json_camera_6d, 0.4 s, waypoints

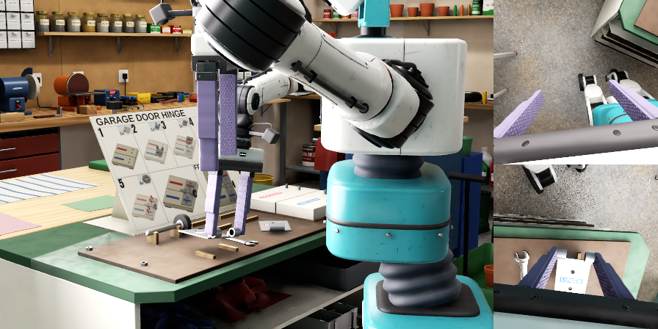R -42 128 1440, -11 99 3, -68 -6 -73, 70. L -38 -15 1011, 0 99 17, 16 -16 97, 128. Base. Camera 437, 0 -99 -17
{"right": {"position": [-0.042, 0.128, 1.440], "rotation": [0.723, 0.104, -0.683, -0.681, -0.057, -0.730], "gripper": 0.070}, "left": {"position": [-0.038, -0.015, 1.011], "rotation": [-0.988, -0.025, 0.155, 0.157, -0.164, 0.974], "gripper": 0.128}, "base": [0.000, 0.000, 0.000]}

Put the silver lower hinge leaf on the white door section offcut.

{"right": {"position": [-0.026, 0.073, 1.468], "rotation": [0.541, 0.098, -0.835, -0.834, -0.067, -0.548], "gripper": 0.060}, "left": {"position": [-0.038, -0.015, 1.011], "rotation": [-0.988, -0.026, 0.155, 0.157, -0.165, 0.974], "gripper": 0.128}, "base": [0.000, 0.000, 0.000]}
